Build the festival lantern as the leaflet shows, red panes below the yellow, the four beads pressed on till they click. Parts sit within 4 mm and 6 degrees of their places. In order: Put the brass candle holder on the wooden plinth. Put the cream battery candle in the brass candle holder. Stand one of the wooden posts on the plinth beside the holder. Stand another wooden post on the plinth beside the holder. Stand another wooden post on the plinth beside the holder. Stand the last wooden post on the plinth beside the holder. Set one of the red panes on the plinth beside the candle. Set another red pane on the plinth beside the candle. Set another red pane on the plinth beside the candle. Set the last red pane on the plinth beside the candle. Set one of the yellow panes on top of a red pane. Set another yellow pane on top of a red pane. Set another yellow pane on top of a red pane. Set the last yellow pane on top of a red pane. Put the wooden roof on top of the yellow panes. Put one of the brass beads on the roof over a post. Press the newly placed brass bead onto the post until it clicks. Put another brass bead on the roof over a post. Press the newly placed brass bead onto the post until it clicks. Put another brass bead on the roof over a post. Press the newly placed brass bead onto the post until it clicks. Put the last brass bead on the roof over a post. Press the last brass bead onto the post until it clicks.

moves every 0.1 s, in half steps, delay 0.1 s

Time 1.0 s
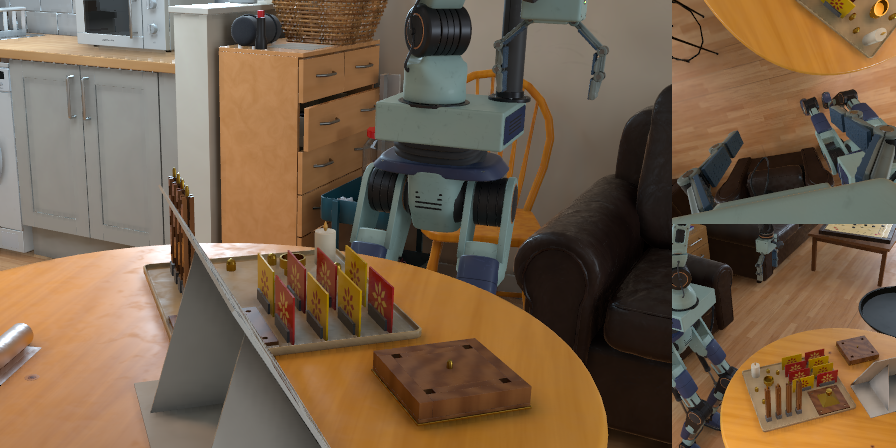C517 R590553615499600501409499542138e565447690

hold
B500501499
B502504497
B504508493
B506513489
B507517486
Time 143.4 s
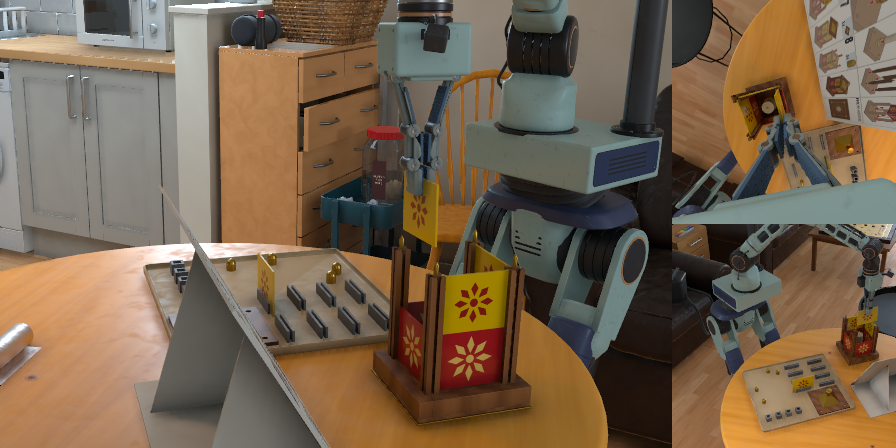C517 R528563506502600494405500469002e567469584

hold
hold
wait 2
R500508500
R500518500
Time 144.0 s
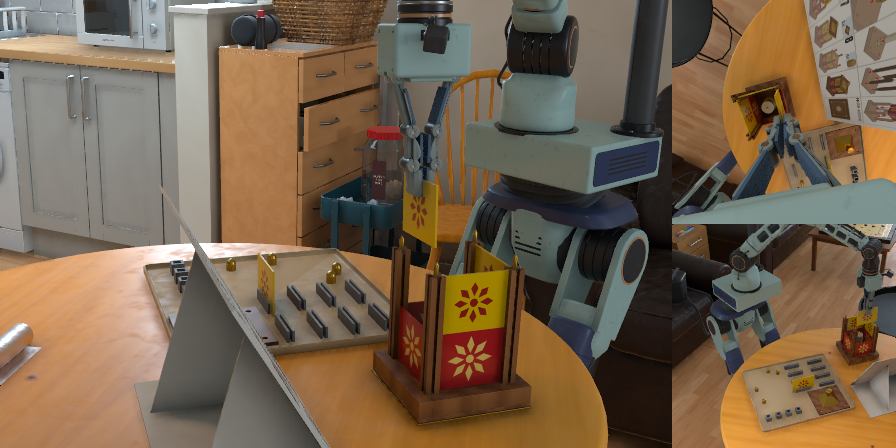C517 R528563506502600494405500469002e566469584

R500522500
R499522502
R499522502
R500522500
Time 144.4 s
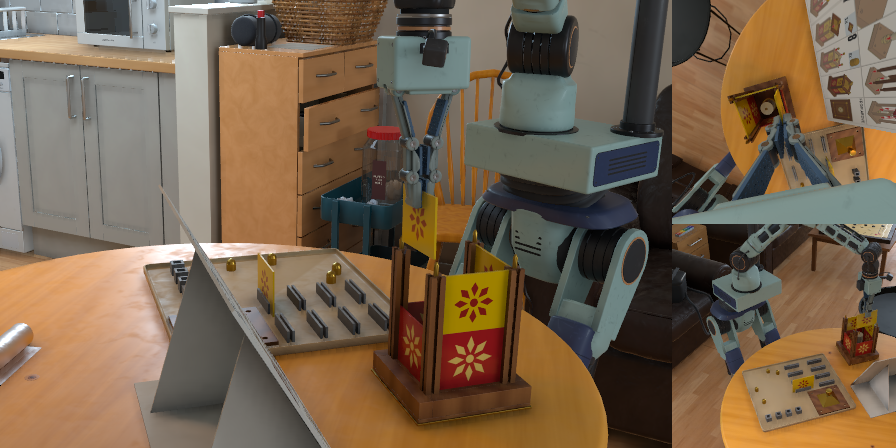C517 R528568506502600494405500469002e566470583

R500522500
R500520500
R500512500
hold
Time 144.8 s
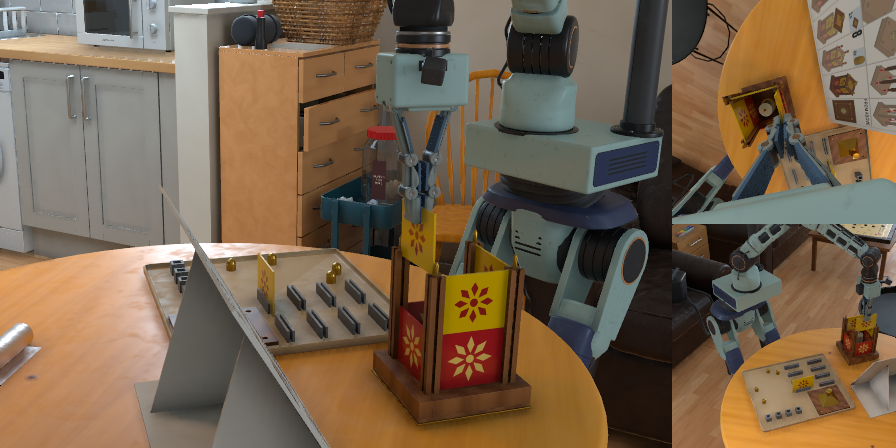C517 R528572506502600494405500469002e565471582

hold
R501504498504500502500
R501512494508500502500
R502516492510500503500
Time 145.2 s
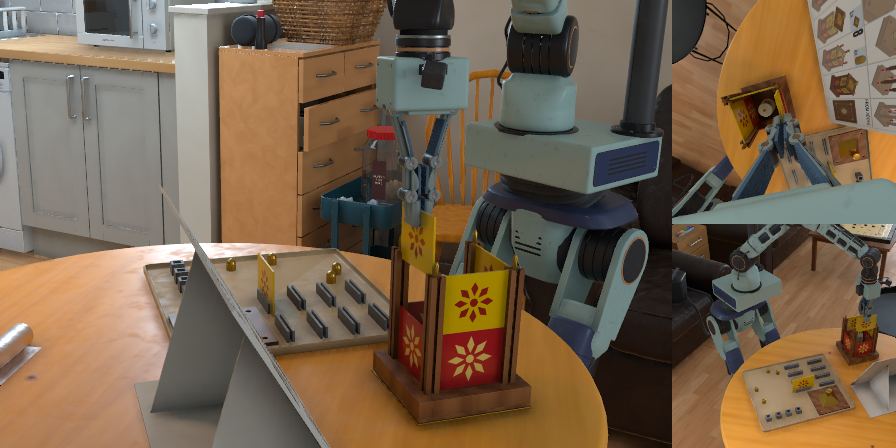C517 R528573506501600496405500469002e565473580

R501518494508500502500
R502532496504500502500
R501548498
R500554500
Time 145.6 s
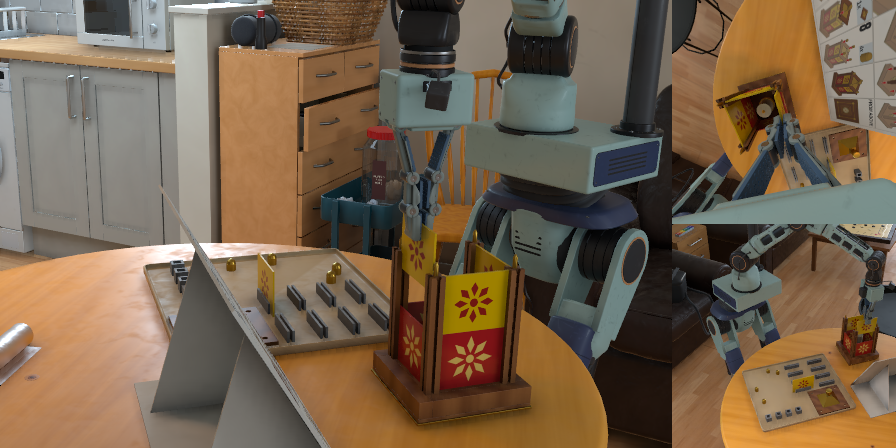C517 R529579505500600501405500469002e565477576

R500546500
R500534500
R500524500
R500512500
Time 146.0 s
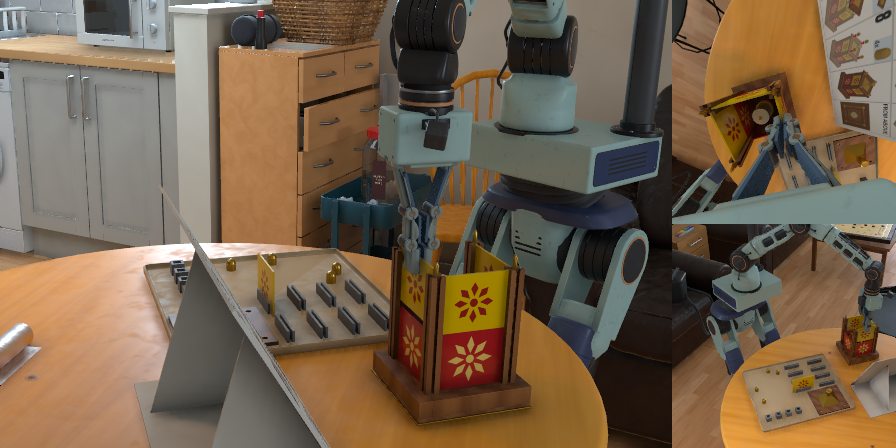C517 R529588505500600501405500469002e564480575

R500504500
hold
hold
R500500500500500500512
hold
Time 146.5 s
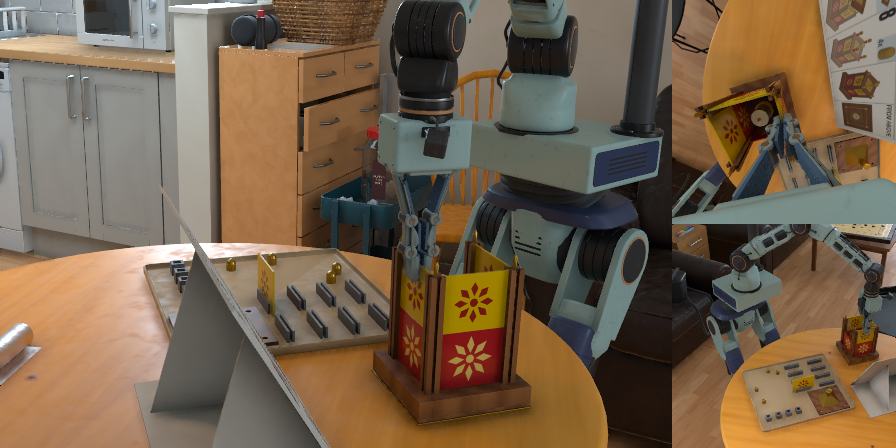C517 R529589505500600501405500469002e564480574

hold
hold
hold
hold
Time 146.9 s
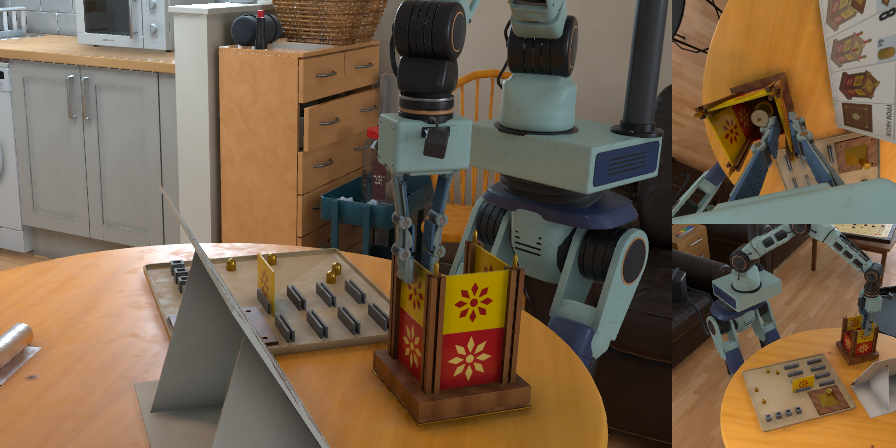C517 R529589505500600501405500469018e564480574

hold
R500476500
R500452500
R500442500e513482509
R498446504
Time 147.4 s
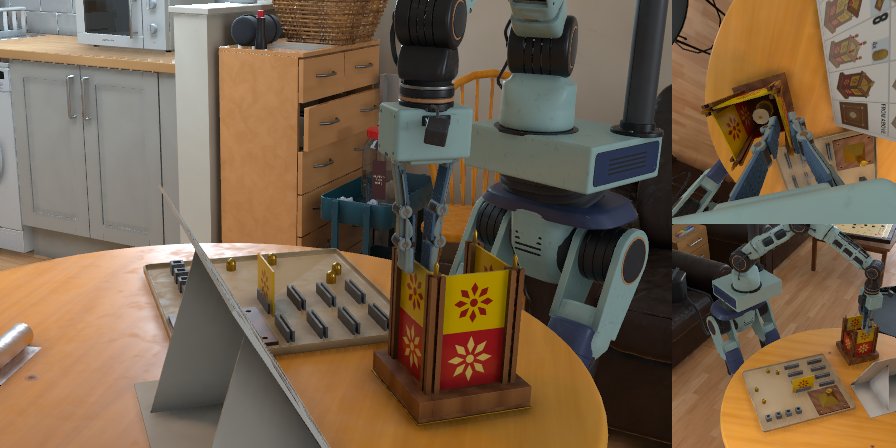C517 R529583505500600500405500469018e566477576

R491454513
R478460529502500501504
R461474554
R447486574
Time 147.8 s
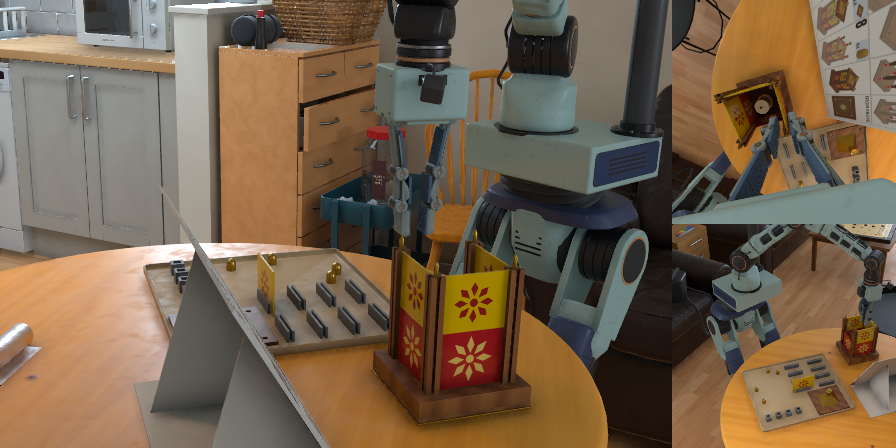C517 R525573509499600501405500469022e566472582

R439500585
R439510585
R439518585
R439522584
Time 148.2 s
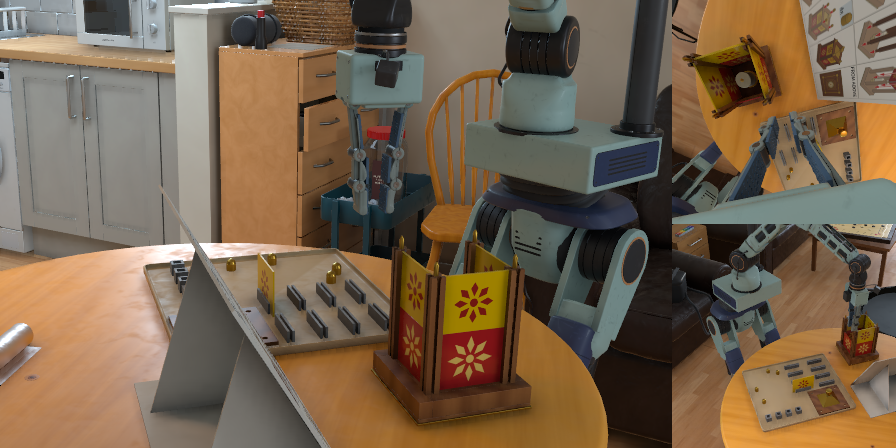C517 R512574527500600501405500469022e561467591

R441526585
R441530585500500500500
R440534582
R440536582
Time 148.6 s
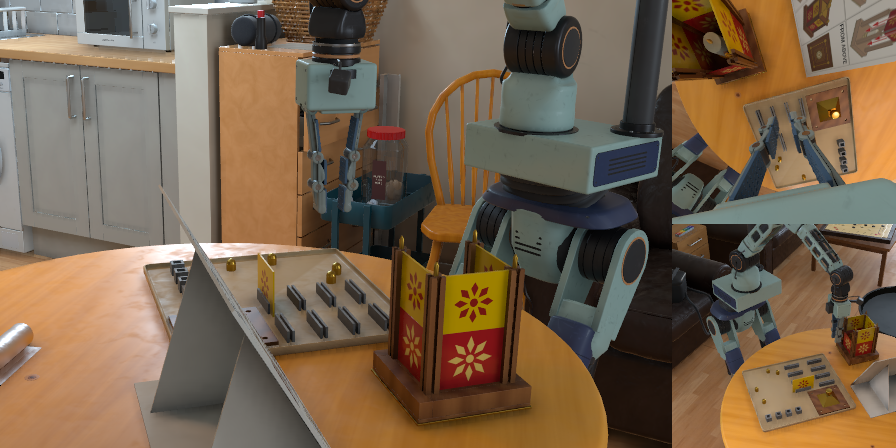C517 R500580546500600500405500469022e554466598

R444540579
R444544579
R444548575e462518512
R448554572
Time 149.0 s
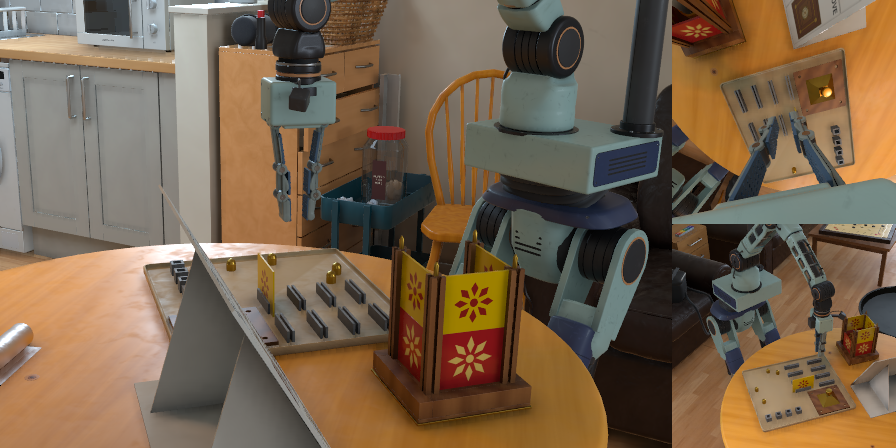C517 R487589563500600500405500469022e545469602

R457560561
R467562546
R481554528
R493538510
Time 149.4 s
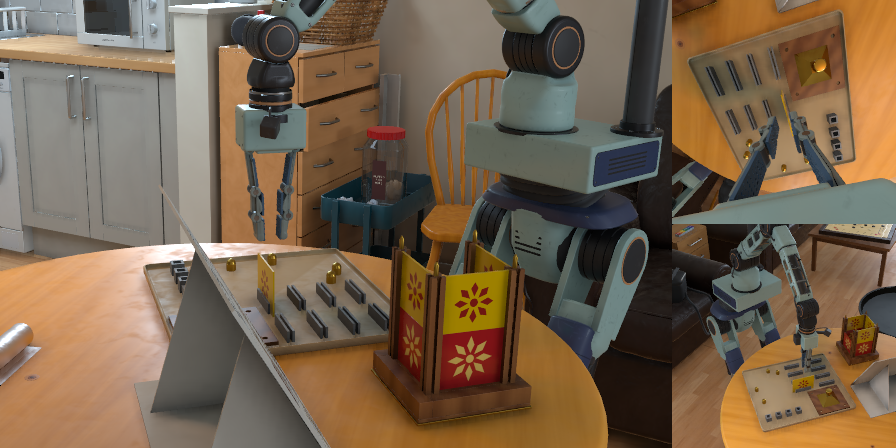C517 R479602575501600500405501469022e537475604

R499518502
hold
R500500500
hold
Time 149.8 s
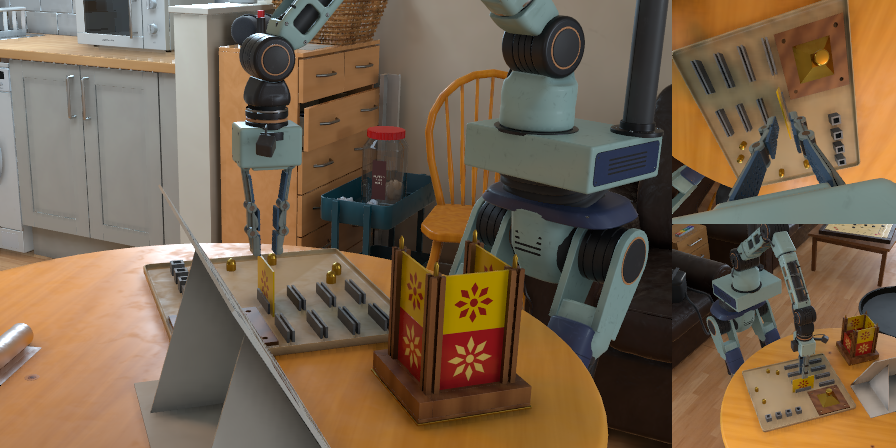C517 R478605575500600500405500469022e536476603

R500504500
R500518500
R498534499
R498540499
R500538500
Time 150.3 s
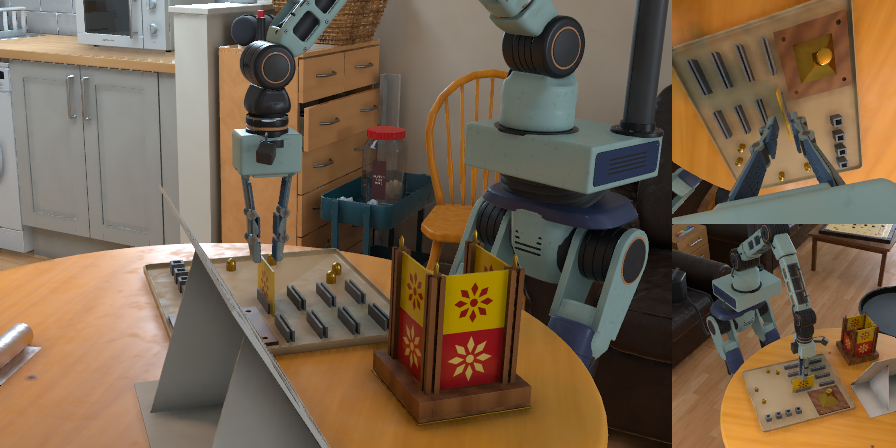C517 R478610575500600501405500469022e534479602

R500522500
R500508500
hold
R500500500500500500478
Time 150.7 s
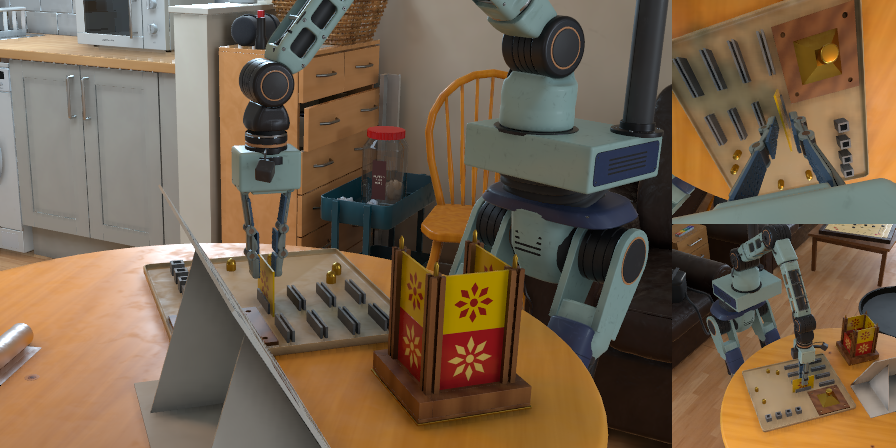C517 R478615575500600500405500469022e532481601

hold
hold
hold
hold
